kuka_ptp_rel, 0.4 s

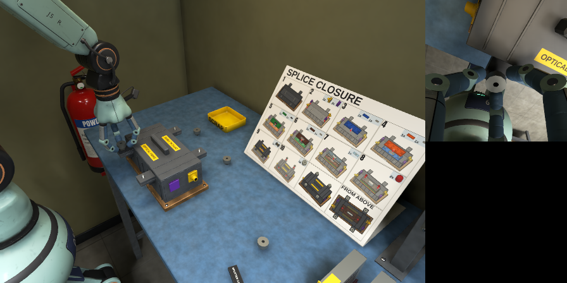R joints -13 -5 138 -3 38 109, 268 65 113, 0 0 -100, -7 -100 0, 29, tips 0 -23 147, 20 11 147, -20 11 147. Torso joints 259. Base. Camera 121 -600 581, 46 66 -60, 81 -59 -2

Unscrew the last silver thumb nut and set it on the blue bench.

PTP_REL {A1 0.02, A2 0.12, A3 0.04, A4 0.01, A5 -0.16, A6 1.26}
GRIP(22.4)
SET_thumb({thumb_x 0.0, thumb_y 4.8, thumb_z 0.0})
SET_index({index_x -5.1, index_y -2.1, index_z 0.0})
SET_middle({middle_x 3.9, middle_y -2.6, middle_z 0.0})
